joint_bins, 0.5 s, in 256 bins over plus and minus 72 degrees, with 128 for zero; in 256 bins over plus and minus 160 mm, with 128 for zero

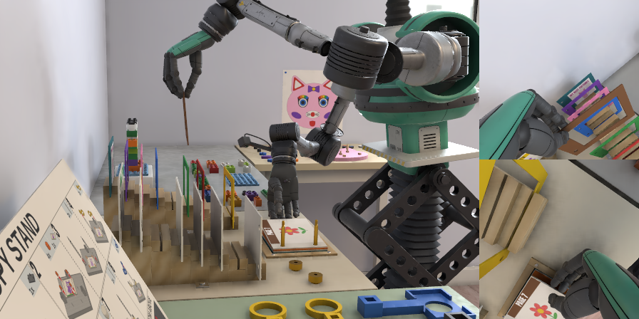R joints 21 20 -50 117 34 -80 155, 359 92 39, 15 90 -40, 0 -41 -91, 9, tips 15 34 124, 22 58 126, 4 57 124, -13 56 122, -28 55 109. L joints 93 37 -67 98 60 -85 50, 579 87 321, 2 -3 -100, -99 11 -2, 0, tips 16 -39 124, 22 -52 126, 4 -52 125, -12 -51 122, -28 -49 110. Torso joints 246. Base. Camera 663 1334 391, -17 -97 -17, -99 17 1

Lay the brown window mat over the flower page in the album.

122 144 136 146 129 146 116 38 128 126 128 127 131 127 128 131 129 128 133 128 128 134 128 119 148 134 135 157 111 118 0 128 128 128 128 128 128 128 128 128 128 128 128 128 128 128 128 128 128 128
